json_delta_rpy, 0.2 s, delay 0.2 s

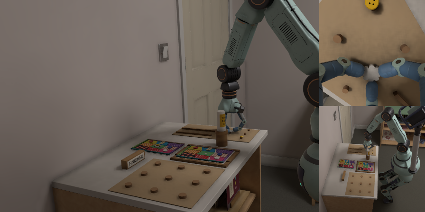R 318 -188 810, 1 0 -100, 98 21 1, 23, tips 0 -20 132, 16 9 132, -16 10 132. Base. Camera 50 1199 1253, 38 -90 -22, -93 -37 -7

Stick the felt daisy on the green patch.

{"arm": {"position": {"x": -0.2, "y": 0.0, "z": 10.1}, "grip": 0.05}}
